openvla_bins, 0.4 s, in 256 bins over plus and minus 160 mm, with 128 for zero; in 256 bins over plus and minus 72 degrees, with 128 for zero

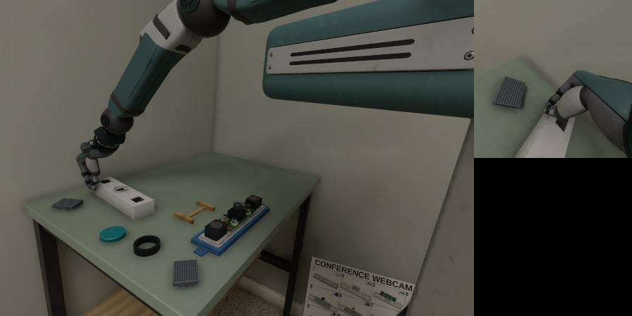R -435 81 715, -8 96 26, -89 -19 42, 0, tips 15 37 124, 18 48 125, 7 44 69. Base. Camera 1133, 8 -96 -26

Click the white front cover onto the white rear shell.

143 122 151 128 133 129 1 128 128 127 128 129 129 128 128 128 128 128 128
